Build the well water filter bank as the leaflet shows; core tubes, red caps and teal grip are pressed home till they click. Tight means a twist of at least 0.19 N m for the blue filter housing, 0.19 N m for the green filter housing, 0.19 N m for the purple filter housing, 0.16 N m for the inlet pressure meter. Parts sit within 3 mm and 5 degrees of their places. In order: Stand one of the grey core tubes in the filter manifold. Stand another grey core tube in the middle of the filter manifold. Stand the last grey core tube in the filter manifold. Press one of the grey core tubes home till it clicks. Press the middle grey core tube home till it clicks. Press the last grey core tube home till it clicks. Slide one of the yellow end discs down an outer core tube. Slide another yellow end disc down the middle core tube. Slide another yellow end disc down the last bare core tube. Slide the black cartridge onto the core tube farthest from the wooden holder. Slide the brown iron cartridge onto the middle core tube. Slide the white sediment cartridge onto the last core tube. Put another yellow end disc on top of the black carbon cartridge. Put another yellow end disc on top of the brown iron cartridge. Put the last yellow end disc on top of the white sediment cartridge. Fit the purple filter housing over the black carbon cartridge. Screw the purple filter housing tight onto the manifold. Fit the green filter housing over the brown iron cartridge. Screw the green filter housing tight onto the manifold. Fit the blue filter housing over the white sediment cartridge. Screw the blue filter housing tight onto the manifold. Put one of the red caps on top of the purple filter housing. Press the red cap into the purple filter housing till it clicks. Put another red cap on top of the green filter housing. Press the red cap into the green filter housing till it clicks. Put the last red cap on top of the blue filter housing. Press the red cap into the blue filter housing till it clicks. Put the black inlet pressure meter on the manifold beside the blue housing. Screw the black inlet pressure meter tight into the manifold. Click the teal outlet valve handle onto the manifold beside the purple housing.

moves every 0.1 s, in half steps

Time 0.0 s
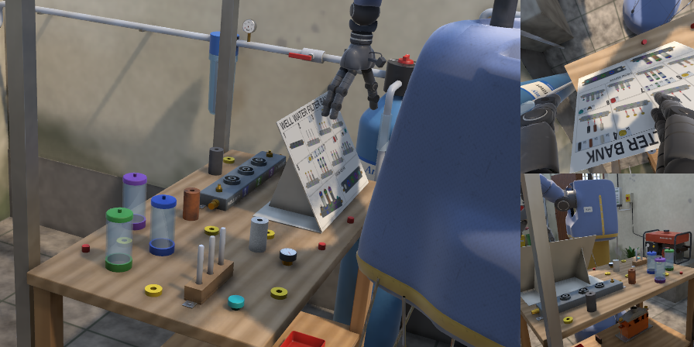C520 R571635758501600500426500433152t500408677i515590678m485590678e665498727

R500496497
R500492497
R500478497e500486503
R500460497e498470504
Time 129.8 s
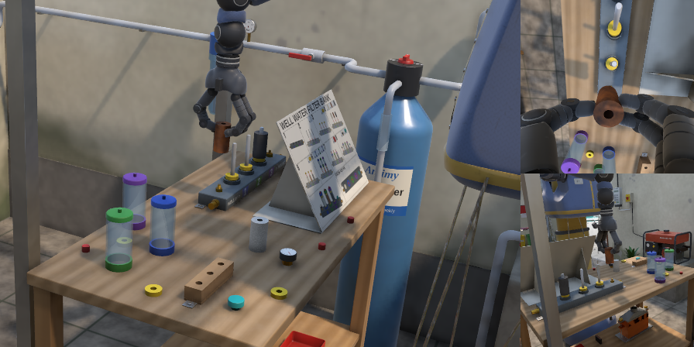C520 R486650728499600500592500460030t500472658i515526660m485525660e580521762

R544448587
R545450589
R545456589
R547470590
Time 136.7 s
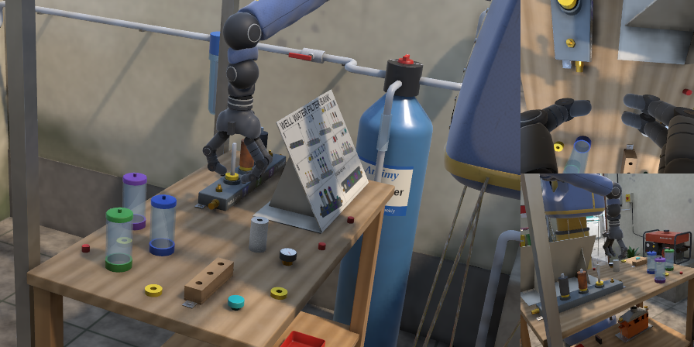C520 R495667688501600500592499460046t500465659i515533660m485534660e566534753

R545508416
R545510421500500500500
R548512416e473522476
R551512413e469522472
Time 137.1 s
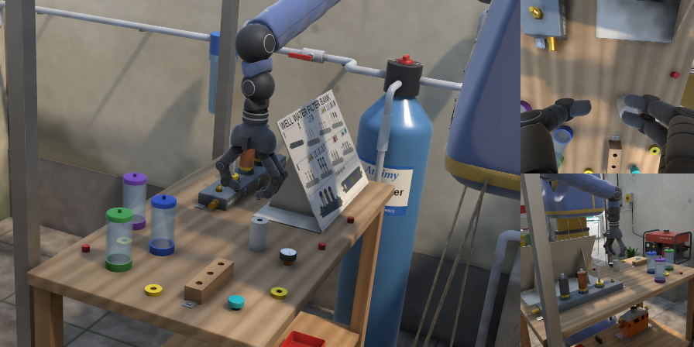C520 R506670669500600500592500460046t500465659i515533660m485534660e560539748

R543516426e474522478
R529518449
R514518474
R506518492
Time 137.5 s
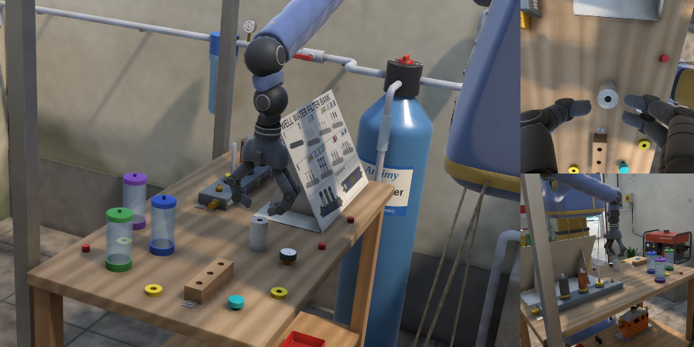C520 R512674657500600500592500460046t500465659i515533660m485534660e555543744

R503514497
R501506499
R500500497
hold
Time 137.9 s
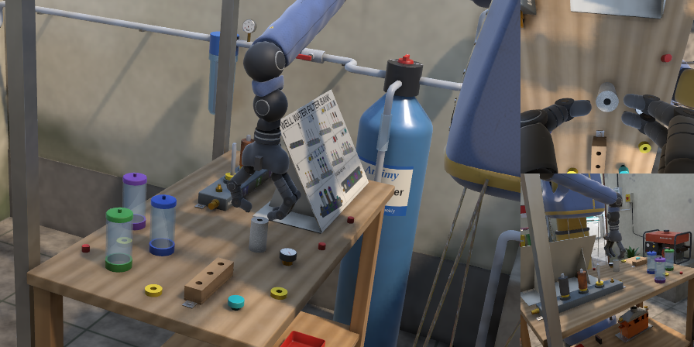C520 R512676657501600500592499460046t500465659i515533660m485534660e555544743

hold
hold
R500516497t500503500i500498500m500497500
R500536497t500501500i500498499m500498499
R502546496t500502500i500498500m500498500
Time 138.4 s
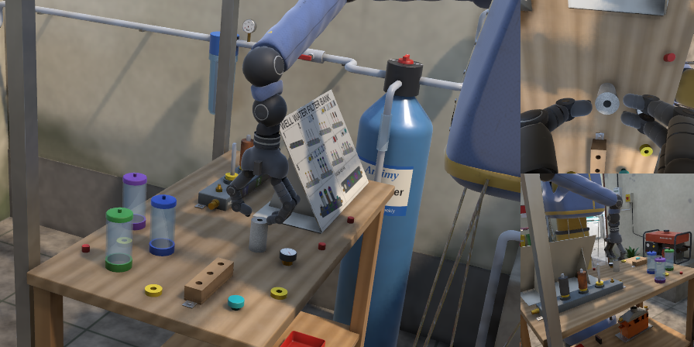C520 R512680657501600500592499460043t500466659i515532660m485532660e555547743

R500542497t500502499i500497499m500497499
R502526496500500503500t500504498i500495499m500495499
R501510499t500506500i500495500m500495500
R501500499i500496501m500496501
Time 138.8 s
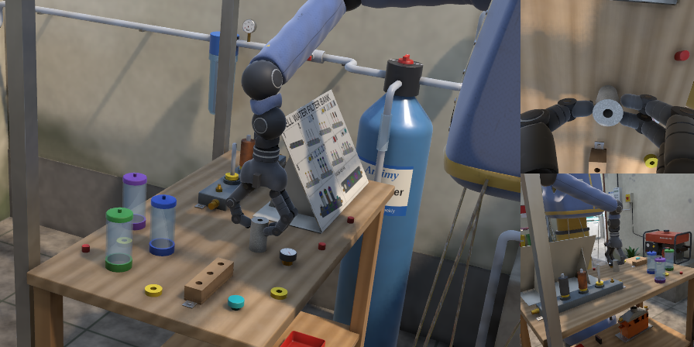C520 R512687657500600500592500460036t500470657i515528659m485528659e555552742

Ri500496501m500496501
Rt500497500i500501500m500499500
Rt500501499i500498499m500498499
Rt500505498i500496498m500496498
Rt500508497i500493498m500495498
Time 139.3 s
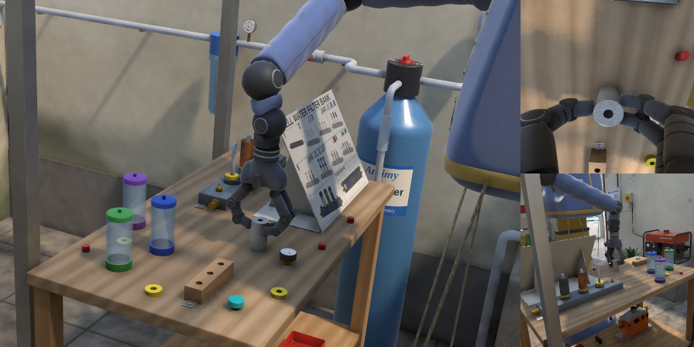C520 R512687657500600500592500460033t500471658i515526660m485526660e555552742

Ri500494498m500495498
Rt500508498i500493498m500493498
R500496497t500508498
R500484497i500492498
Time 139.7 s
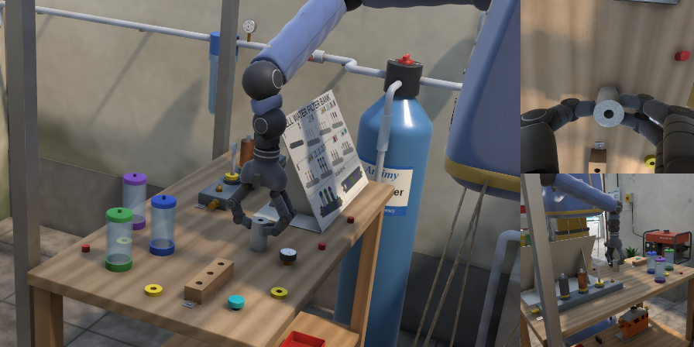C520 R512687657500600500592500460031t500472658i515526660m485525660e555552742

R501470499i500492497
R495450510e505460512
R489436524e512448519
R474430548e526450528
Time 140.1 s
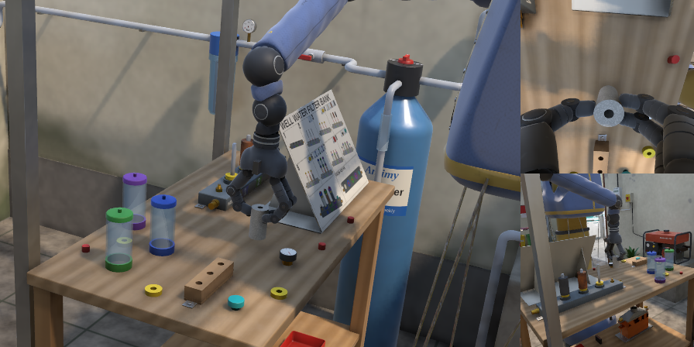C520 R511677660499600500592501460030t500473658i515526660m485525660e556544745

R466436566e535452536
R462446575
R464458570
R466466566
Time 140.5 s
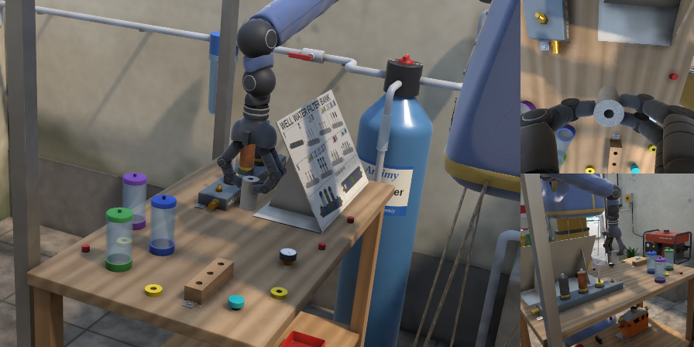C520 R503666675500600499592500460030t500473658i515526660m485525660e564535751

R469470564
R470466571
R469460582
R475460588e534470526
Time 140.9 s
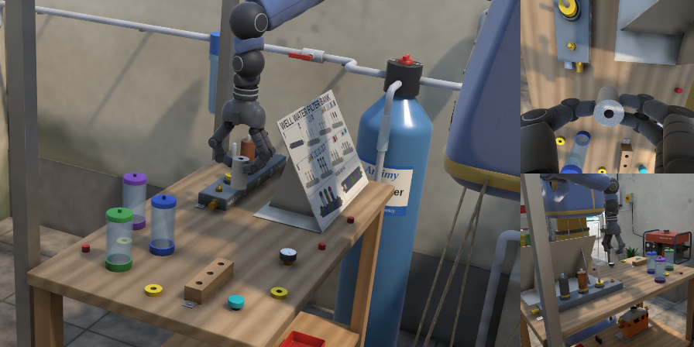C520 R498661688500600500592500460030t500473658i515526660m485525660e571530756

R479462590e534468523
R483462591503500500500
R488462594
R494460597
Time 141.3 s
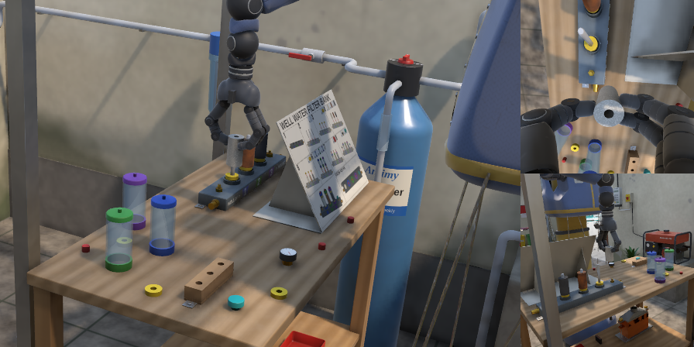C520 R493652711500600500592500461030t500473658i515526660m485525660e578524761

R497456600
R499458600
R500462595
R501480575e521486508
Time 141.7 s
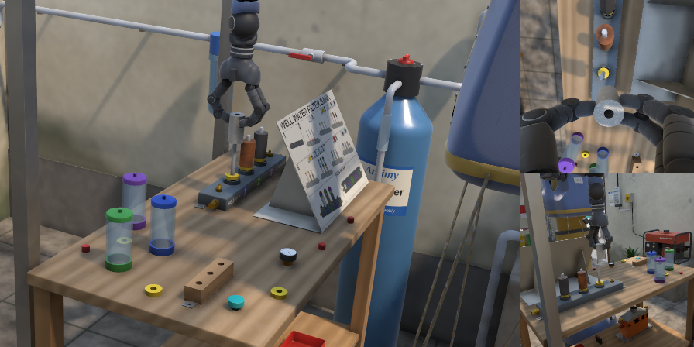C520 R493644733500600500592500460030t500473658i515526660m485525660e588519766

R501502545e508500503
R499514520e500510500
R498514504e497512500
R502514496
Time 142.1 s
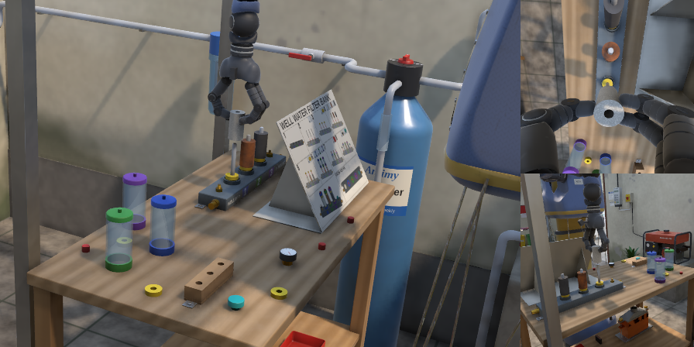C520 R493647740500600500592500460030t500473658i515526660m485525660e589520766

R502506496
hold
hold
hold
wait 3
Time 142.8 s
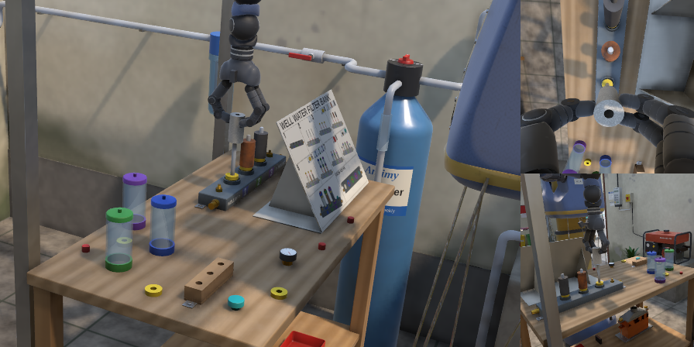C520 R493648739500600500592500460030t500473658i515526660m485525660e589520766

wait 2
R497498497499500499500
R497500497
R499504499
R500506497
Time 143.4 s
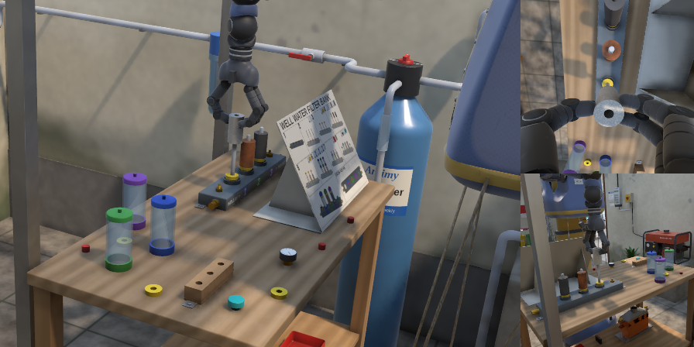C520 R493649740501600500592499460030t500473658i515526660m485525660e588521766

R502506496
R502506496
R503508497
R501506499
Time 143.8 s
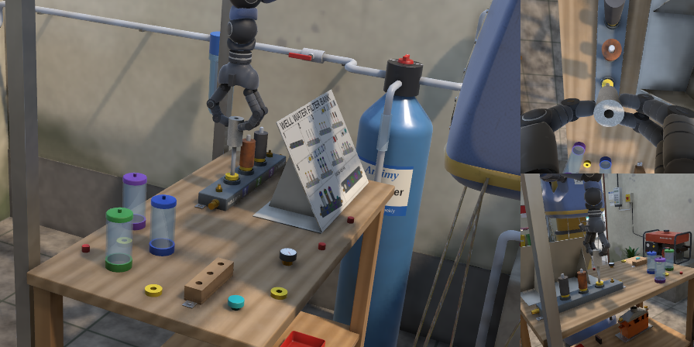C520 R493651739501600500592499460030t500473658i515526660m485525660e588522765

hold
hold
hold
R502512496
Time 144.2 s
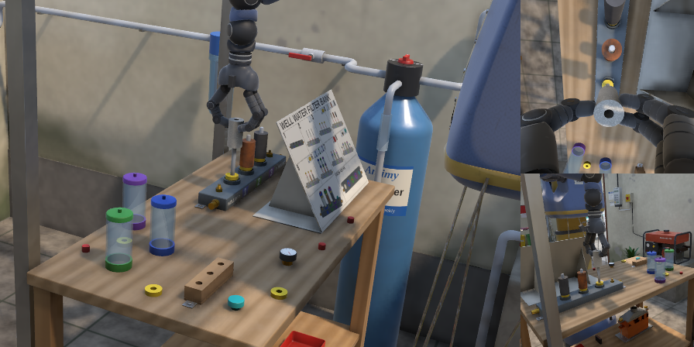C520 R493652740501600500592499460030t500473658i515526660m485525660e588522765

R502532496
R500546497
R500550497
R503554497
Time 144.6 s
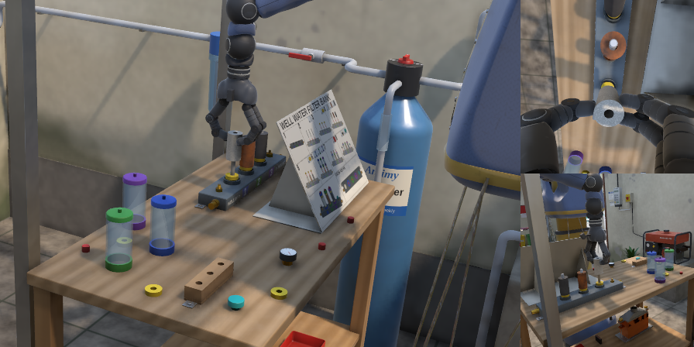C520 R492662739501600500592499460030t500473658i515526660m485525660e586528765

R503554497e483532494
R502544496
R500532497t500505498i500494498m500494498
R500518497t500502499i500498499m500498499
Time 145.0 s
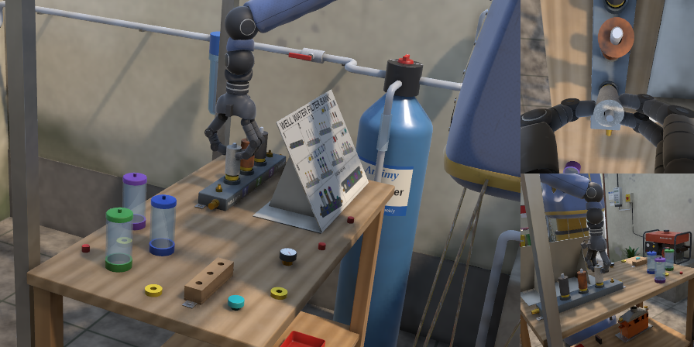C520 R492672739501600500592499460031t500472658i515526660m485525660e584533764

R503508497t500499500i500501500m500501500
Rt500498500i500502500m500502500
Rt500497500i500503500m500504500
Rt500496500i500504500m500505500
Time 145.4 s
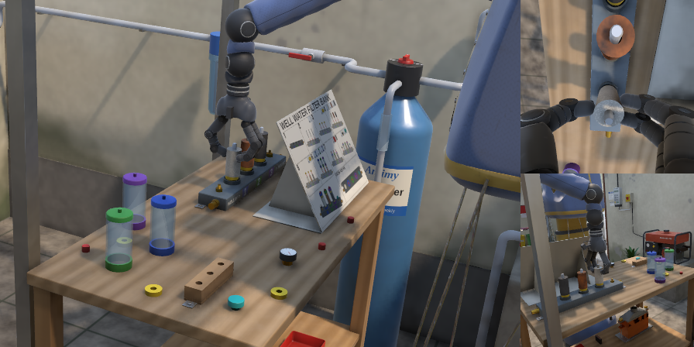C520 R493672739501600500592499460036t500470658i515528660m485528660e584533764

Rt500494500i500506500m500507500
Rt500496501m500505500
hold
R500494497
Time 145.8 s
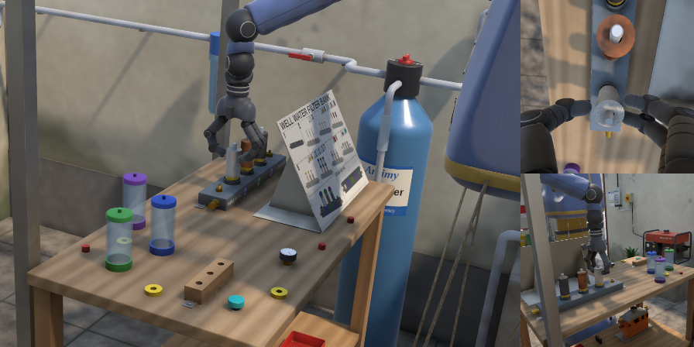C520 R493672739501600500592499460046t500465659i515533660m485533660e584533764

R500478497
R500458497
R503446497
R505448493t500503500i500497500m500497500
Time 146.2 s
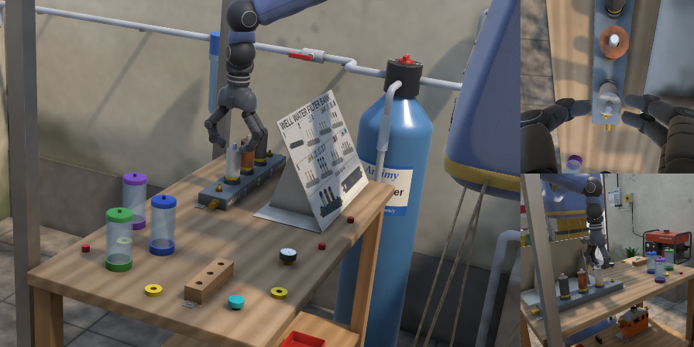C520 R493664739500600500592500460046t500465659i515534660m485534660e585530764

R503466470501494499500t500500501i500498499m500498499
R503488441501488499500t500503499i500496499m500496499e476494489
R501504412500482500500i500499500m500499500e467500484
R499510395500476500500t500502499i500499500m500499500
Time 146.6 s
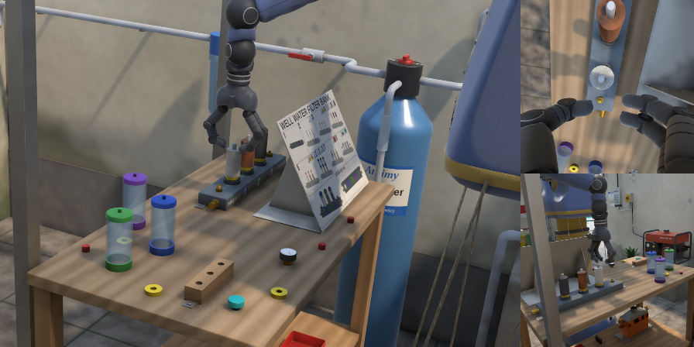C520 R493662729500600500595500468041t500467659i515531660m485531660e582528763

R495512388500472500500
R487514390500470500500
R475514393500468500500
R462514396500466500500e422508447
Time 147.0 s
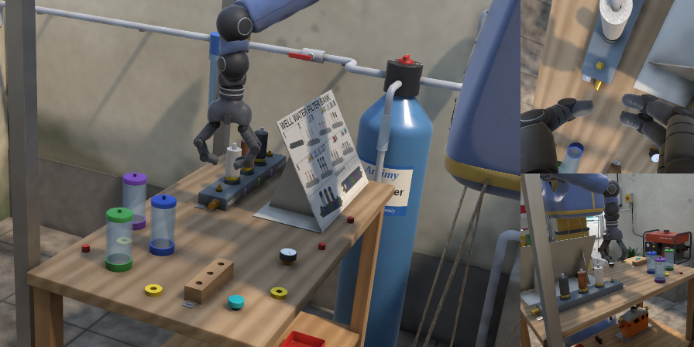C520 R488666703500600501600500492040t500468658i515531660m485531660e570530756

R451514401500464500500
R444514405499464501500
R435514411499464501500
R427514417500464500500
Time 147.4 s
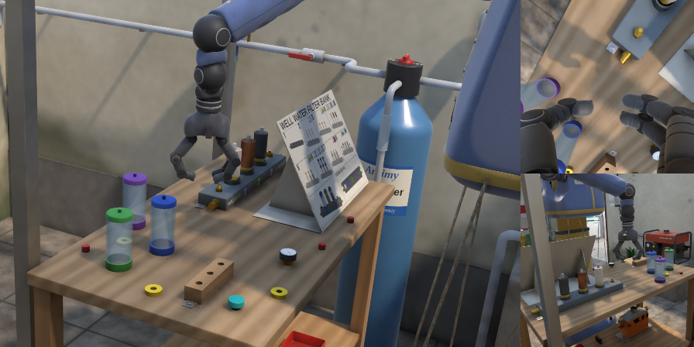C520 R474670684500600500598500519040t500468658i515531660m485531660e553532743

R423514421500464500500e419508417
R420514424500464503500
R420512427500464503500
R421514425501466501500
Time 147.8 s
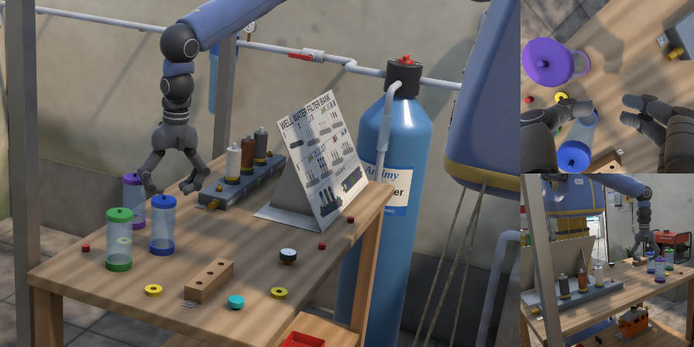C520 R457674669501600500589499545040t500468658i515531660m485531660e536533725

R421518425501468501500
R423524427500470503500
R425534430500472503500
R432544437500474503500
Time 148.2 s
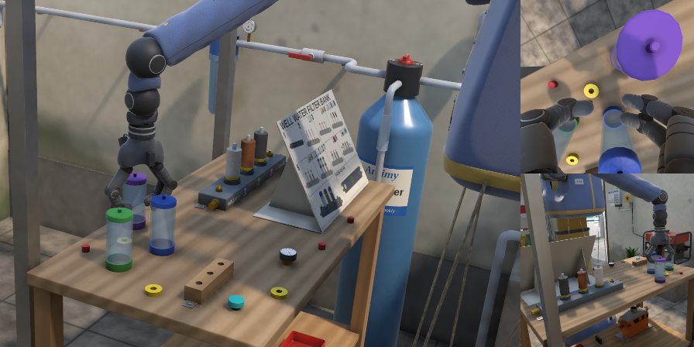C520 R442679656501600500579500561040t500468658i515531660m485531660e523538704

R453552454501480501500
R474554475501488501500
R491544490500494503500
R499528499
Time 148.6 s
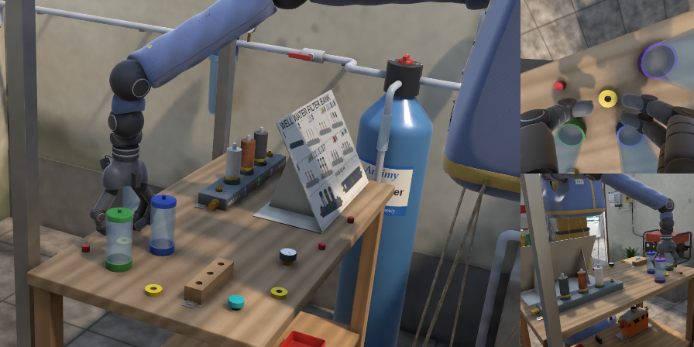C520 R434691650500600500572500570040t500468658i515531660m485531660e518546691

R504514499
R503506497
R500500497
hold
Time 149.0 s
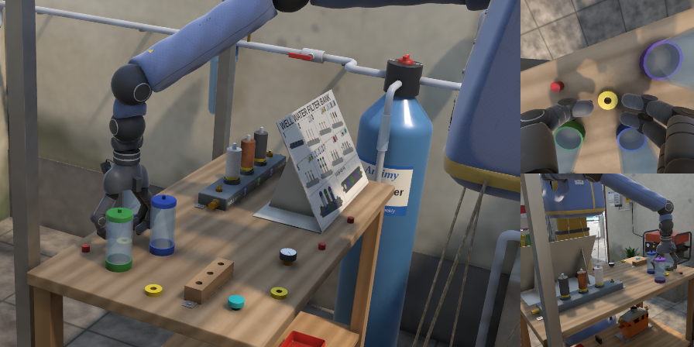C520 R435693650500600500572500570040t500468658i515531660m485531660e518548691

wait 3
R501498499
hold
R501498499
hold
hold
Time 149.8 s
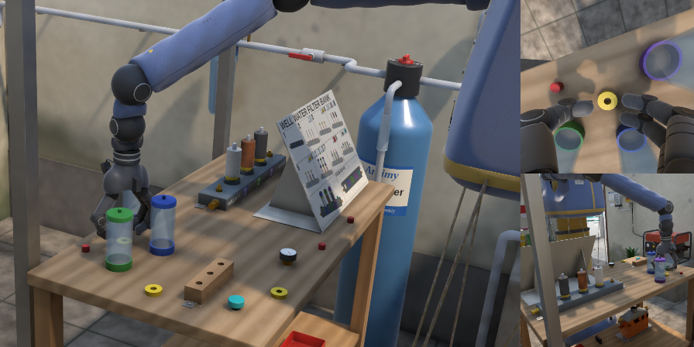C520 R434693650500600500572500570040t500468658i515531660m485531660e518548691

R501508499t500501500
R501520499t500503499i500498499m500498499
R503528497t500501500i500499500m500499500
R503528497t500502500i500498500m500498500
